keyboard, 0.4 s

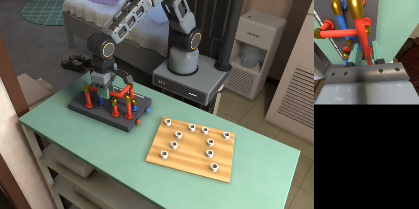R -170 629 779, -1 100 -1, -32 -1 -95, 30. Base. Camera 1623, 2 66 75, 100 -3 0

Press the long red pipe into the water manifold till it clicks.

> r22 z40
